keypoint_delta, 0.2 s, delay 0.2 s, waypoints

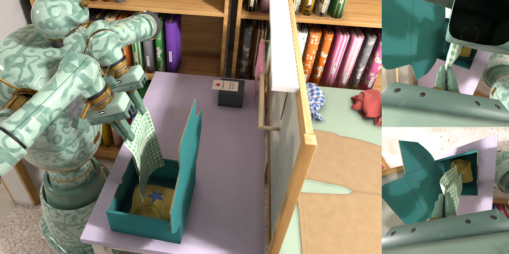R -158 589 629, 39 92 0, -90 38 19, 3. L -140 585 730, 37 92 -13, -91 38 18, 4. Base. Camera 944, 0 66 75, 100 0 0

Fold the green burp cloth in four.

R493517499494504502485505503 L494517499491501500484507501 B499499500
